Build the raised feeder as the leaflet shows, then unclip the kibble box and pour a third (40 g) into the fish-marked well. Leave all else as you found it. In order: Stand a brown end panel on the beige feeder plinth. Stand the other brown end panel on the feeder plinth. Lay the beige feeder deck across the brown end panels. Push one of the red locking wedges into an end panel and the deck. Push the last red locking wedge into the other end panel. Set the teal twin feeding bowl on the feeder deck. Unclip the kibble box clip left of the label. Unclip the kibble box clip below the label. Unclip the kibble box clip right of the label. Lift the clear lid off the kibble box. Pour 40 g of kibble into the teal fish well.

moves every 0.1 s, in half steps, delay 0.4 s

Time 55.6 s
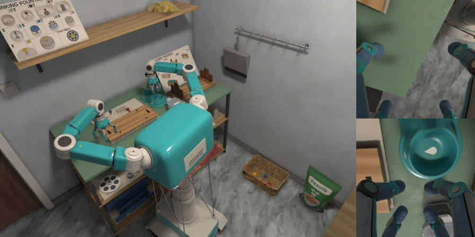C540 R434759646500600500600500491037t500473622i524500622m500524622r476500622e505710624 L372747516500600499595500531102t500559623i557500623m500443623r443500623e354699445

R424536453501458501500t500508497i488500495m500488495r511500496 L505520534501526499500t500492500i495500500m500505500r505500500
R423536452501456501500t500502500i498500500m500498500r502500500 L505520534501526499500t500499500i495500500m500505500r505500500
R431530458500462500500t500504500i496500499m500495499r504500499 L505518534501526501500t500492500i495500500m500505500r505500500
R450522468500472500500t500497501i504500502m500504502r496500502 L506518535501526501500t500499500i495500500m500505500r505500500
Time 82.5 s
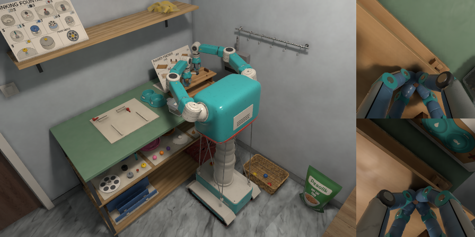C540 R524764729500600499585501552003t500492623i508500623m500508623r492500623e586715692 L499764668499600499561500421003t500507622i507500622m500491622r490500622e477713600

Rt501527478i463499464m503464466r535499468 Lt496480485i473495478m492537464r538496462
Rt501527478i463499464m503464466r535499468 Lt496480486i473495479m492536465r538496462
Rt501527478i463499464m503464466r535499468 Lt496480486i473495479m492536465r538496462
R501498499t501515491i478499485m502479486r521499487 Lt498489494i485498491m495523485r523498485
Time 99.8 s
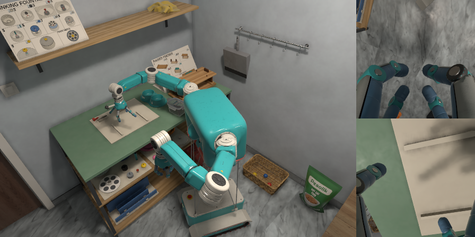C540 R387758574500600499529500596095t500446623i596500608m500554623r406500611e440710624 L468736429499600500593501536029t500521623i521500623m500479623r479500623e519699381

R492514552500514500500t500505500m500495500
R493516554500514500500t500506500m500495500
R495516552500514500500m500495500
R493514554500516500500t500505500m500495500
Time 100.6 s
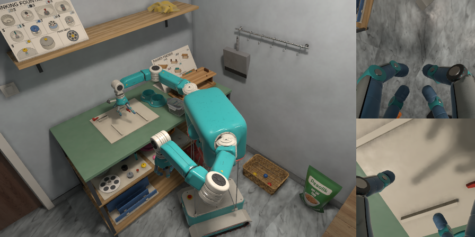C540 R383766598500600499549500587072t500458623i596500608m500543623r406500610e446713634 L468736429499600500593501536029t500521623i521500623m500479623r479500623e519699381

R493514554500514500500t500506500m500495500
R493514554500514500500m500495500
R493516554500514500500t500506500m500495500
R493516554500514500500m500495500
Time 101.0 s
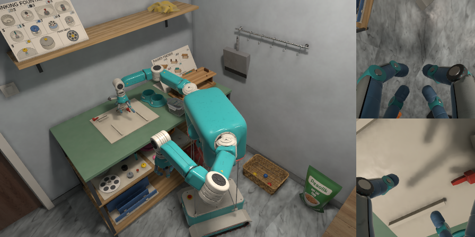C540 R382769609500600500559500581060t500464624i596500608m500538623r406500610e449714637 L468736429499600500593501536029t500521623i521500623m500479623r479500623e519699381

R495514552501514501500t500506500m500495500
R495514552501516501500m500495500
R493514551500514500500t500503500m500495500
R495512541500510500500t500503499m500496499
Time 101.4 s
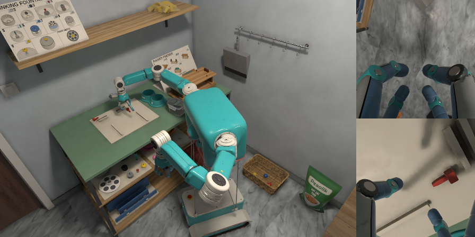C540 R380773621501600500567500574048t500471624i596500608m500532623r405500610e450715638 L468736429499600500593501536029t500521623i521500623m500479623r479500623e519699381

R495506527500508500500t500508497i497500503m500489496r501500500
R500500514t500501500i499500500m500497500r498500498
R501498504t500502499i499500501m500496499r499500499
Rt500496501i501500499m500503502
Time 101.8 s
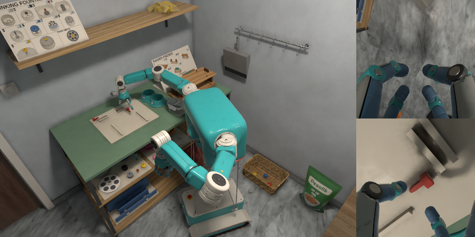C540 R379777632500600500575500566037t500476623i596500608m500526623r405500610e450717639 L468736429499600500593501536029t500521623i521500623m500479623r479500623e519699381

Ri503500497
R500500500t500499501i502500498m500501501r497500497
R503508500t500500501i502500498
R503518500501502501500t500499500
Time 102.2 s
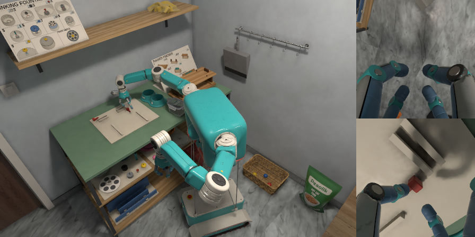C540 R378778636501600500577500563027t500480622i594500610m500521622r407500611e450718638 L468736429499600500593501536029t500521623i521500623m500479623r479500623e519699381

R503526500501504501500t500503499i501500499m500494498r497500498
R504532499t500501500i503500497m500499500r498500498
R504532499499502501500r497500497
R503526500
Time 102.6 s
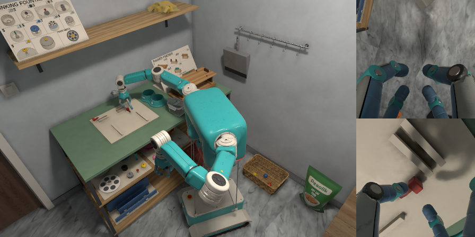C540 R378779636500600500577500564030t500478623i594500610m500522623r407500611e450718638 L468736429499600500593501536029t500521623i521500623m500479623r479500623e519699381

R500516500i502500498
R500508500
hold
hold
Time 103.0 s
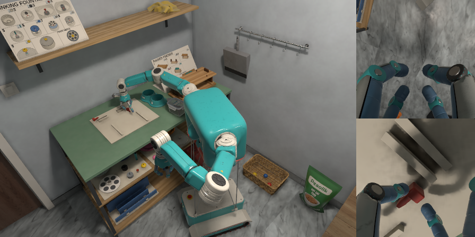C540 R378786636500600500579500562027t500479623i594500611m500520623r406500610e450721639 L468736429499600500593501536029t500521623i521500623m500479623r479500623e519699381

Ri502500498
hold
Rt500504500i503500497m500496500
Rt500505500
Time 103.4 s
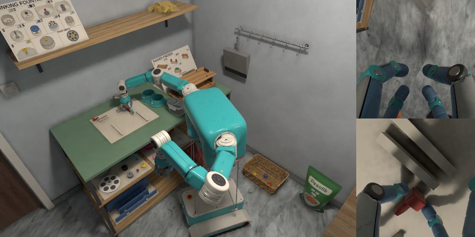C540 R378789636499600500579500562028t500479623i593500611m500520623r404500608e450722639 L468736429499600500593501536029t500521623i521500623m500479623r479500623e519699381

Rt500505500m500495500
Rt500505500m500495500
Rt500502500m500497500
Rt500504498i503500497m500494497r501500501
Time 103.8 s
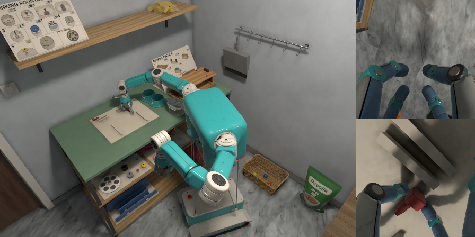C540 R378789636499600500579501562027t500480623i593500612m500520623r404500608e450722639 L468736429499600500593501536029t500521623i521500623m500479623r479500623e519699381

Rt500508495i501500499m500488493r504500503
Rt500512493i498500502m500483490r505500504
Rt500511494i496500503m500485492r505500504
Rt500511494i495500503m500485492r505500504
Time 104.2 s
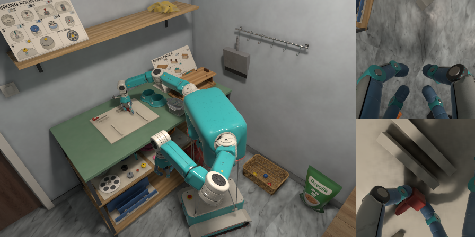C540 R378789636499600500579501562019t500484624i593500612m500517624r404500608e450722639 L468736429499600500593501536029t500521623i521500623m500479623r479500623e519699381

Ri496500503r505500504
Ri494500504r506500504
Ri494500504r506500504
Ri497500502r506500504
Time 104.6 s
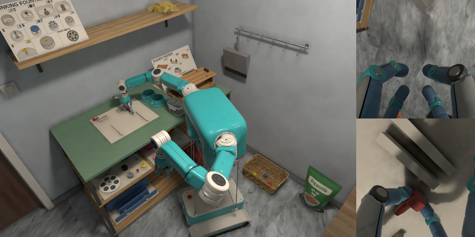C540 R378789636499600500579501562017t500485623i590500614m500515622r408500612e450722639 L468736429499600500593501536029t500521623i521500623m500479623r479500623e519699381

R503484500i498500501r506500503
R501468499r506500503
R503444497r506500503
R509428492i498500501r505500502
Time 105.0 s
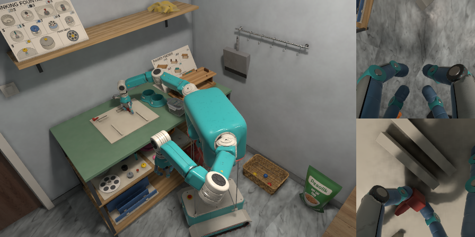C540 R378789636499600500579501562017t500485623i584500618m500515622r414500616e450722639 L468736429499600500593501536029t500521623i521500623m500479623r479500623e519699381

R522426471
R536432451
R542438443501500499500
R544440439
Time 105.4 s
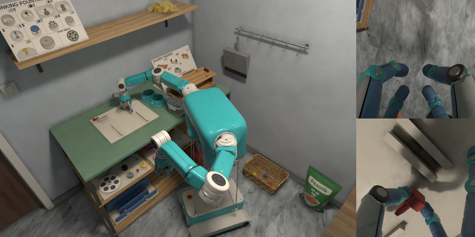C540 R379783635499600500579501562017t500485623i582500619m500515622r421500620e451719639 L468736429499600500593501536029t500521623i521500623m500479623r479500623e519699381

R545440437t500511495i498500501
R545440440
R544440439
R544440439
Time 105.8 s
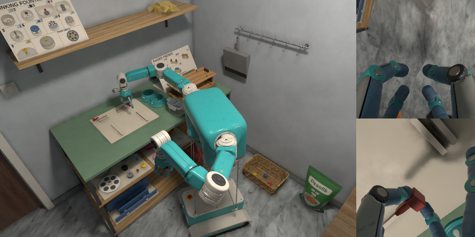C540 R385768626499600500579500562017t500485623i580500620m500515622r425500622e456712643 L468736429499600500593501536029t500521623i521500623m500479623r479500623e519699381

R545440437
R542444440e502474493
R535454453e499480493
R525468468
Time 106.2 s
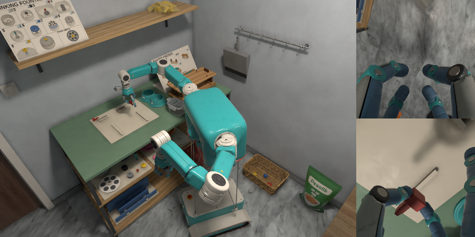C540 R394756613499600501579500562017t500485623i579500621m500515622r425500622e459707644 L468736429499600500593501536029t500521623i521500623m500479623r479500623e519699381

R513484485
hold
R500496500
hold
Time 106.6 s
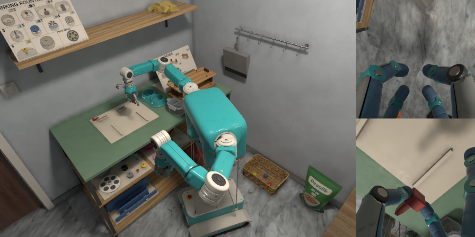C540 R403744600499600501579500562017t500485623i579500621m500515622r425500622e460702643 L468736429499600500593501536029t500521623i521500623m500479623r479500623e519699381

B500500499
B496500492
B490501478
R507496504 B484500466
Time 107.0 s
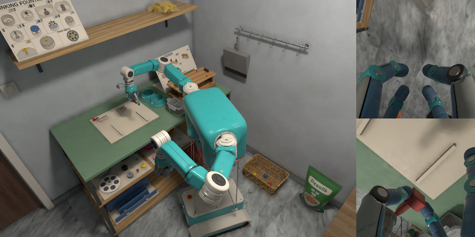C540 R404742598500600500579500561017t500485623i579500621m500515622r425500622e459702643 L468736429499600500593501536029t500521623i521500623m500479623r479500623e519699381

L506496503 B478499457
R503498500 L500498500 B473498445
R503498503 B471497433
L501498501 B469495425
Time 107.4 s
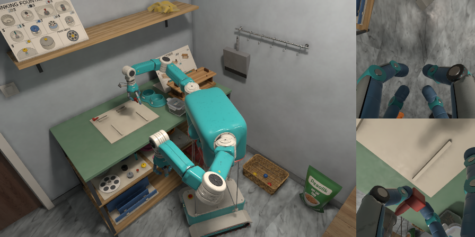C540 R409743603500600500581500558017t500485623i579500621m500515622r425500622e466702646 L466736432500600500595500532029t500521623i521500623m500479623r479500623e515699381

L500498503 B469494419
R503496500 B471493415
R501498501500502500500 B475492415
B479491423
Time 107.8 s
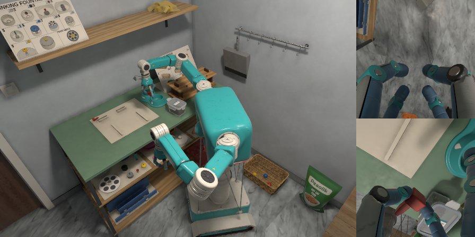C540 R433742621500600500588500547017t500485623i579500621m500515622r425500622e495702655 L466736443499600500598501519029t500521623i521500623m500479623r479500623e508699386

R499498499 B485489437
B492488453
R496498501
L499498499
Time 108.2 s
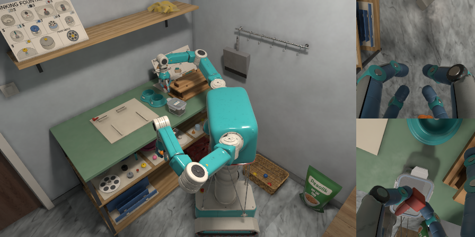C540 R463742637500600500595500532017t500485623i579500621m500515622r425500622e530702661 L467736457499600500600501503029t500521623i521500623m500479623r479500623e499699394

R497496494500498500500 L502498493
hold
hold
hold
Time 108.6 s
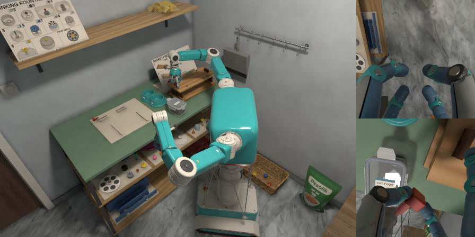C540 R480743647500600500598500521017t500485623i579500621m500515622r425500622e549702663 L464736467499600500600501492029t500521623i521500623m500479623r479500623e488699401

hold
hold
hold
R503498503 B500500500
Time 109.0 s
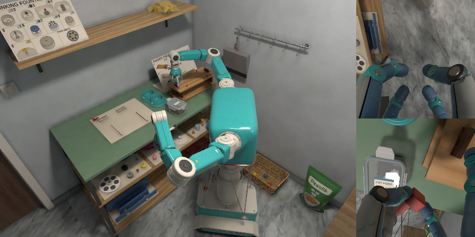C540 R480742647500600500598500521017t500485623i579500621m500515622r425500622e549702663 L464736467499600500600501491029t500521623i521500623m500479623r479500623e488699401

R518500519500506500500
R535500539500514500500
R556502558500522500500
R567504572500528500500
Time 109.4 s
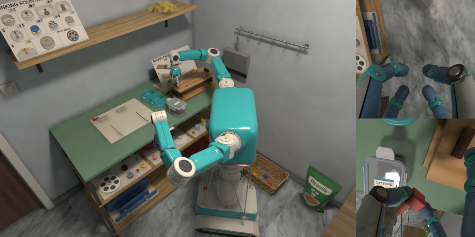C540 R480742646500600500598500521017t500485623i579500621m500515622r425500622e549702663 L464736467499600500600501491029t500521623i521500623m500479623r479500623e488699401

R571504579500530500500
R572504580500528500500
R572504580500528500500
R572506580500530500500
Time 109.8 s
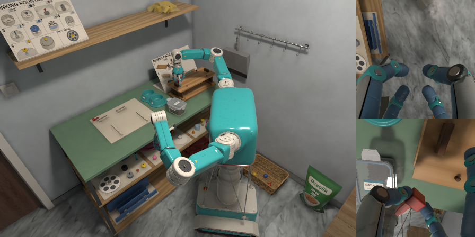C540 R487743654500600500599500511017t500485623i579500621m500515622r425500622e558701664 L464736467499600500600501491029t500521623i521500623m500479623r479500623e488699401

R572506580500530500500
R571504579500530500500
R571504579501528499500
R571504579501528499500
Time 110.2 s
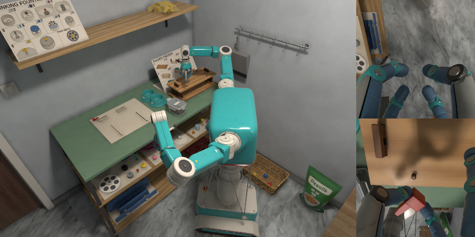C540 R502744672500600500599500489017t500485623i579500621m500515622r425500622e574700663 L464736467499600500600501491029t500521623i521500623m500479623r479500623e488699401

R572504580500530500500
R572504580501530501500e520502495
R571506579501528501500e511506500
R569506580500528500500
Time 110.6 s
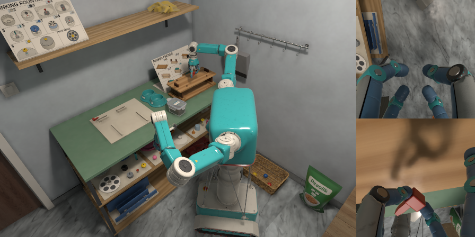C540 R518746689500600500595500467017t500485623i579500621m500515622r425500622e584697661 L464736467499600500600501491029t500521623i521500623m500479623r479500623e488699401

R569506580501530499500
R571506579501530499500
R571506579500528500500
R568512576500528500500
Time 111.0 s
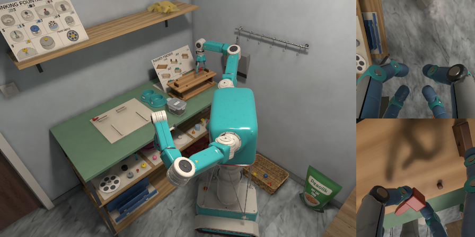C540 R534748707500600500585500447017t500485623i579500621m500515622r425500622e588697659 L464736467499600500600501491029t500521623i521500623m500479623r479500623e488699401

R551530559503522500500
R533546537503514500500
R518542519
R508528506500502500500t500512494i499500500m500486493
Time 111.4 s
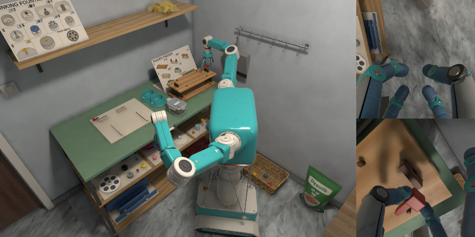C540 R549749724500600500571500430017t500485623i579500621m500515622r425500622e584699661 L464736467499600500600501491029t500521623i521500623m500479623r479500623e488699401

R503512500
hold
Ri498500501
hold
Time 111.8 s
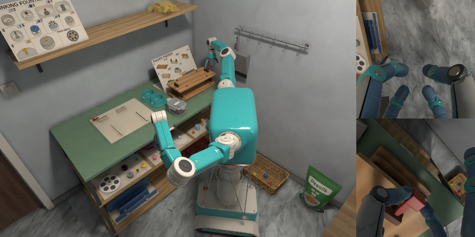C540 R557758733500600501563501422017t500485623i579500621m500515622r425500622e578703664 L464736467499600500600501491029t500521623i521500623m500479623r479500623e488699401

hold
hold
R499498499501500499500
R496498499504500496500
R494500497509498494500
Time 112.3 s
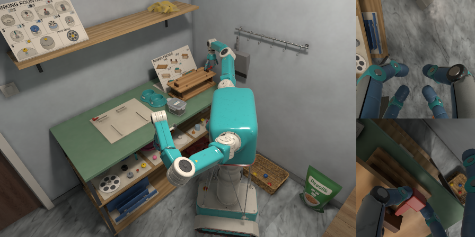C540 R557760734500600500562500422017t500485623i576500622m500515623r425500622e578703664 L464736467499600500600501491029t500521623i521500623m500479623r479500623e488699401

R492500497510498493500
R492500497511498492500
R492500497510498493500
R493502496506498494500
